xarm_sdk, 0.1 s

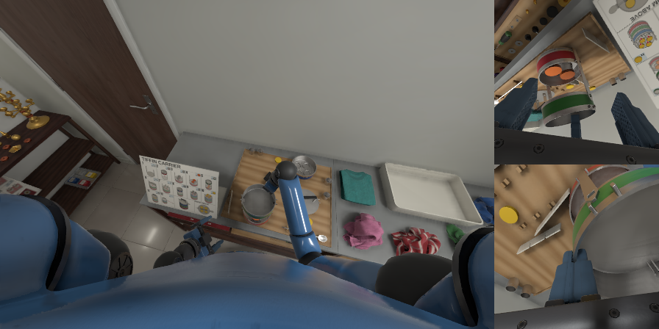R 447 -74 209, 14 19 -97, -81 58 0, 4. L 233 148 241, 59 -32 -74, 76 52 38, 94. Base. Camera 101 5 940, 55 4 -84, 7 -100 0
right.set_servo_cartesian([447.0, -73.5, 209.0, -179.8, 13.3, -125.6])
right.set_gripper_position(34)
left.set_servo_cartesian([233.2, 147.6, 241.3, 152.7, 33.5, 108.3])
left.set_gripper_position(850)
base.move(0.0, 0.0, 0.0)

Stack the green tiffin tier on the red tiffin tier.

right.set_servo_cartesian([454.1, -74.1, 198.7, -180.0, 13.3, -125.7])
right.set_gripper_position(0)
left.set_servo_cartesian([232.9, 147.6, 241.4, 152.7, 33.5, 108.3])
